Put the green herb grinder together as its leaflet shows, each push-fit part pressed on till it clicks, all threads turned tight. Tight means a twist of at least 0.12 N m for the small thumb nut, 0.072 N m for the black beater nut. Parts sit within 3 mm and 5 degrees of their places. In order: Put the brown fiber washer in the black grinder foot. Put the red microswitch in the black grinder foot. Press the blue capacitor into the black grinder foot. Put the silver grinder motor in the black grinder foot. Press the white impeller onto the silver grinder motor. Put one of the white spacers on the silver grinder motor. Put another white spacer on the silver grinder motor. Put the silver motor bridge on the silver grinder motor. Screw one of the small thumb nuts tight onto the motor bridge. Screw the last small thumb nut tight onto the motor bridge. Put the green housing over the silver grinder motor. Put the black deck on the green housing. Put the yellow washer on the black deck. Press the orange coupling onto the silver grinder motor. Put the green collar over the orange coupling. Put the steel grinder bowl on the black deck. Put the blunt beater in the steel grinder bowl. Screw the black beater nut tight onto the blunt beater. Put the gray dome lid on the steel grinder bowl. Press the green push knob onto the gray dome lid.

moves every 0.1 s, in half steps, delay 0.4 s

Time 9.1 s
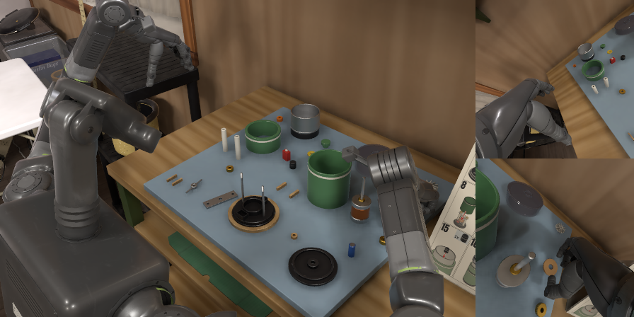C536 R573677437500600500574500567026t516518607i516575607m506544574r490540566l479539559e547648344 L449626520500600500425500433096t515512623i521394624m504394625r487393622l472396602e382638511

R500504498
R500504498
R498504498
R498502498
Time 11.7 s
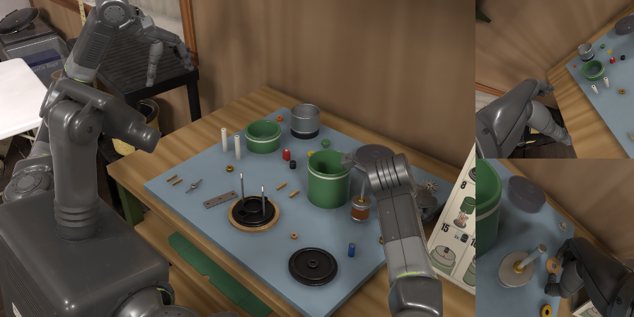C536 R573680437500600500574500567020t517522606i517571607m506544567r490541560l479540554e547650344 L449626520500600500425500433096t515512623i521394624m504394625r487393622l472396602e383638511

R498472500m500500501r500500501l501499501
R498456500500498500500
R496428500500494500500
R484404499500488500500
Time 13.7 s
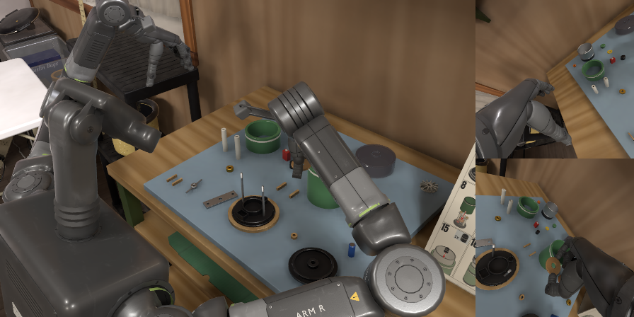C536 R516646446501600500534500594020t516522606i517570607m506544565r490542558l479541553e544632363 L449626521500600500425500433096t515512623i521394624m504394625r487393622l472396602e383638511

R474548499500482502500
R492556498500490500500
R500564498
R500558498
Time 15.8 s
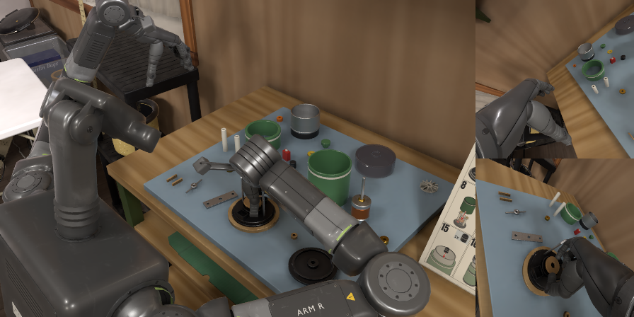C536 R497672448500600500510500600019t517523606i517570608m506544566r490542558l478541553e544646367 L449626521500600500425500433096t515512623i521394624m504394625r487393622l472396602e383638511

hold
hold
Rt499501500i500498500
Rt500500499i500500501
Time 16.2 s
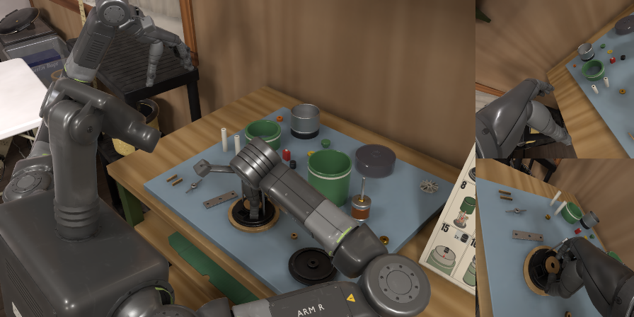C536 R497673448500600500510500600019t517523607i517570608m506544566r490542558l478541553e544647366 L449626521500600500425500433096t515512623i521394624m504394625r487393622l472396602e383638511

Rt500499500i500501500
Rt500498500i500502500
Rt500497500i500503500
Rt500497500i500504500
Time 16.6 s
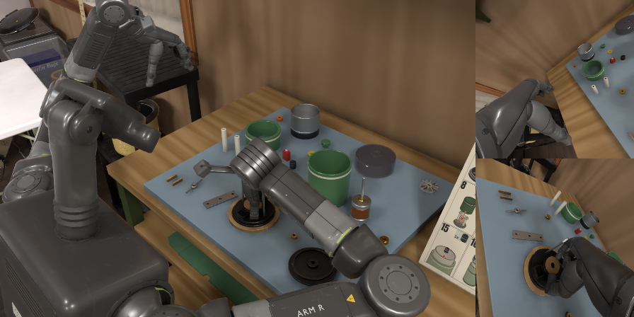C536 R497673448500600500510500600019t517523607i517570608m506544566r490542558l478541553e544647366 L449626521500600500425500433096t515512623i521394624m504394625r487393622l472396602e383638511

Rt500497500i500504500
Rt500499500i499504501
hold
Rt500501500
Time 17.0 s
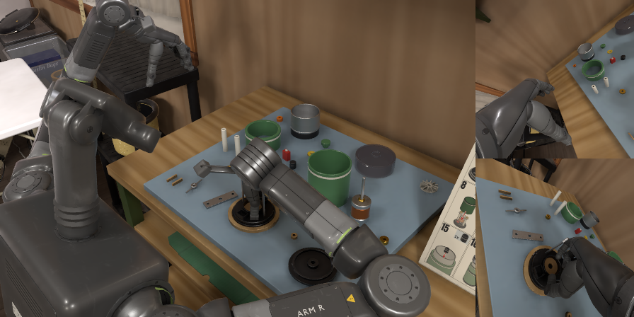C536 R497673448500600500510500600023t517520606i517571607m506544566r490542558l478541553e544647366 L449626521500600500425500433096t515512623i521394624m504394625r487393622l472396602e383638511

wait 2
Lm500501500
Li498500500m500515500r500508501l500501501
Li496500500m500547485r500538496l502520507
Ri500502502 Li495500500m501554465r502562471l505552498
Lm502539454r502552451l507561471
Li498500500m502516466r503524452l505539452
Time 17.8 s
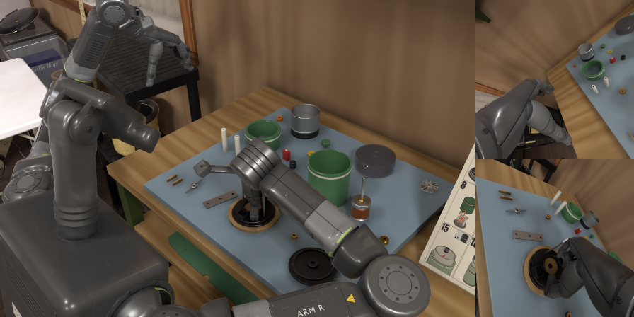C536 R497673448500600500510500600025t517519606i517574607m506544566r490542558l478541553e544647366 L449626521500600500425500433096t515512623i521394624m504398625r488395622l472396602e383638511

Lr501504474l502512465
Ri499502501 Ll500499484
hold
R498490498 L508500494500496500500t500495501i500505501m500500499r500500499l500499497
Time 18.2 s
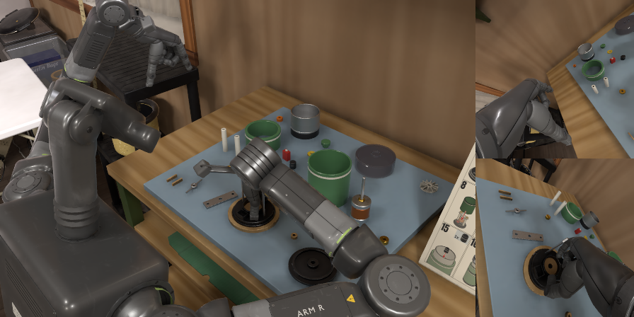C536 R497673448501600500510500600025t517519606i517574608m506544566r490542558l478541553e544647366 L449626521500600500425500433072t515512623i516396624m505454584r490459583l478458587e383638511

R500468498 L523508489500486500500t500489502i500511502e508492500
R500444498m500500502r500500502l500500501 L543516482500478500500t500488501i500512501e510480498
R500428496i500499499m500499505l501499504 L555522477500470500500t500488500i500513500e518476499
R505424488500504500500m500500505 L565526473500466500500t500490500i500511500e530470497
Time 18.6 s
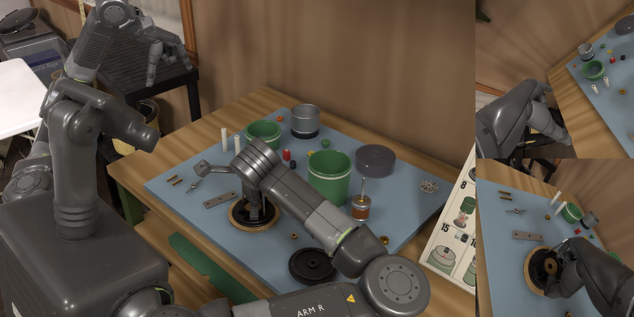C536 R497673448500600500510500600025t517519606i517574608m506544566r490542558l478541553e544647366 L449626521500600500425500433072t515512623i515395624m506456575r490460567l479461561e383638511

R517432477500508502500m500500505r500500502l501499504 L573530474502466500500t500489500i500512500e544468496
R536438460500512500500 L577528472502466500500t500488500i500512500e552460493
R555448439500512500500m500500502r500500502l500500502 L578530470500464500500t500490500i500512500e561458489
R568456425500512500500r500500502 L578528470500464498500t500491500i500511500e565458485
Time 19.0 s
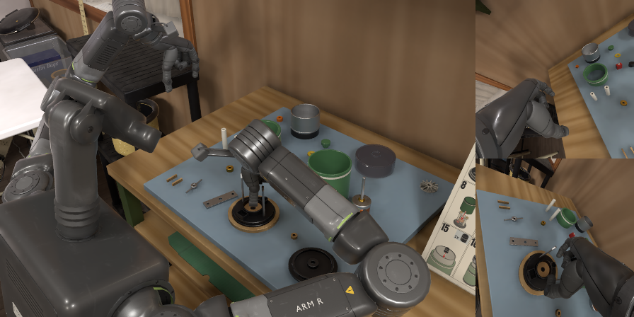C536 R497660448501600500511500599025t517519606i516575608m506544570r490542561l479540556e544640368 L460631517500600499440499420046t515495625i515413625m506456574r490460566l478461560e387634510

R574464420500510500500r500500502l500500501 L578528470500466498500t500491500i500505500e569458481
R574472418500510500500r500500502 L577530472500466500500t500501500e575456476
R574476418500510500500 L577530474500464500500t501488497i502515496m500500499r500500499l501500499e578456466
R574476416500510500500m500500501r500499501 L575528474502464500500t500498500i500502500m499500500r500499500l501500500e580454460
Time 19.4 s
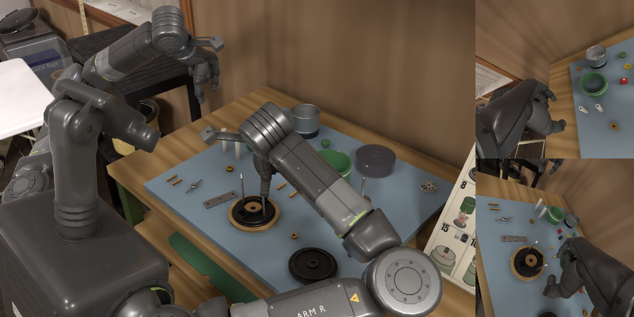C536 R507649438500600500519500598025t517519606i516575608m506544574r490541563l479539559e545635356 L476638512500600500462500408025t515482625i515428626m506456574r490460566l478461560e399625508

R574480418498508500500r500499501 L571530473500464500500t500498500i499499500m500500501e580462456
R574476420498508500500 L569530475500464498500t501483495i501514495m500500499r500500499l500500499e583466450
R572474421500508500500 L565526477500466498500t499499500i499498500m501500500r500501500l500501500e577468446
R564478429500508500500 L557528479500466500500t499503501i499494502m500500501e577476442
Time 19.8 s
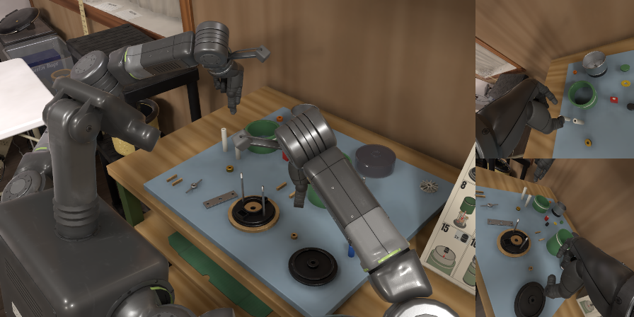C536 R520645423500600501525499597025t517519606i516575608m506544574r490541565l479539559e546636341 L490643507500600500482500402013t516475624i517438624m506456574r490460566l479461559e410618504

R553478441500508500500 L553526481500466500500m500500501r500500501e577492444
R538482456500506498500 L549528484502466498500
R525486471500504498500 L543528488500464498500
R513492485498502500500 L533530488500464500500
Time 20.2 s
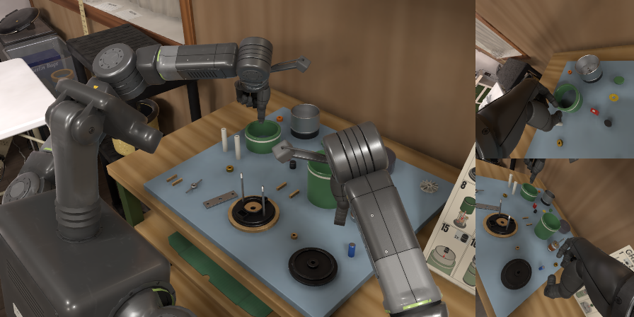C536 R537640405500600501531500595025t517519606i516575608m506544574r490540566l479539559e542639320 L506650502499600499510500401010t515471623i515436625m507456574r490460566l479461560e430609491

R504494494 L527528489500464500500
L518528493500468500500
L508528496500472500500
L500528498500480500500
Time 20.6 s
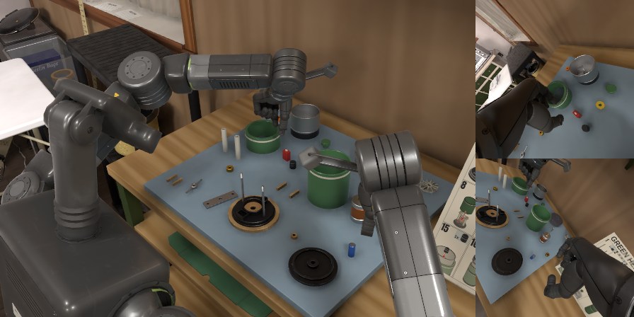C536 R544638398500600501534499594025t517519606i516575608m506544574r490540566l479539559e540639315 L514656499500600500532500405014t515474624i515433626m506456575r490460566l479461560e441612484

L498526500
L496520500
hold
hold
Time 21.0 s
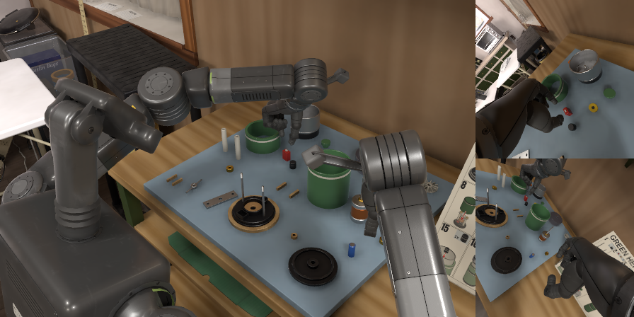C536 R544637398500600500534500594025t517519606i516575608m506544574r490540566l479539559e540639315 L518662498499600500552500414015t515474624i515433626m506456575r490460566l479461560e451618476

hold
hold
hold
hold
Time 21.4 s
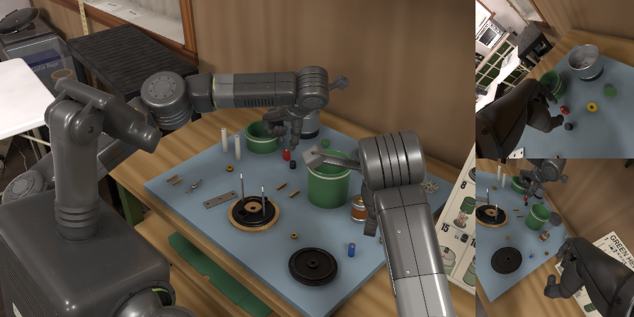C536 R544637398500600500534500594025t517519606i516575608m506544574r490540566l479539559e540639315 L518665498500600500553500415015t515474624i515433626m506456575r490460566l479461560e452620476

hold
hold
hold
R496496502 L496496502
L494496502
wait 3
L498512502500490498500
L500528504500480498500
L500536504500484500500
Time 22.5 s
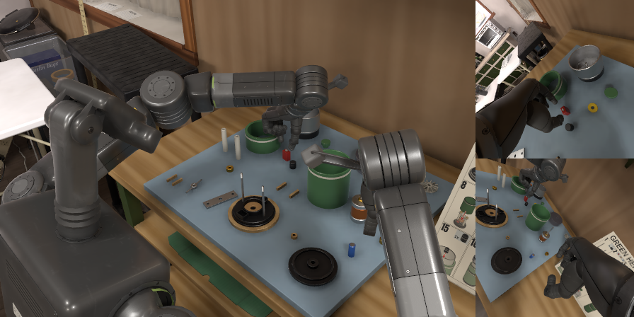C536 R544637398500600500534500594025t517519606i516575608m506544574r490540566l479539559e540638316 L518665498500600500553500415015t515474624i515433626m506456575r490460566l479461560e452620477

L498530502
R496498500 L496516500
hold
hold
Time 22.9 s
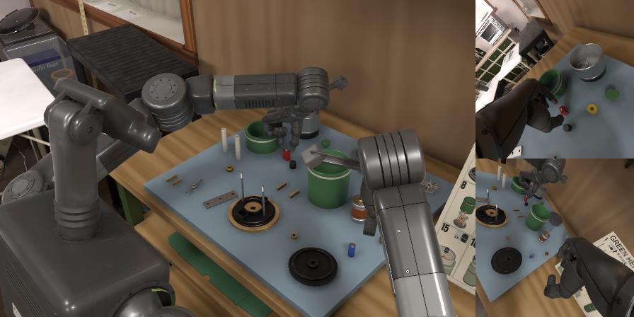C536 R544637398500600500534500594025t517519606i516575608m506544574r490540566l479539559e540638315 L518668498500600500559499419015t515474624i515433626m506456575r490460566l479461560e453622476

hold
hold
hold
hold
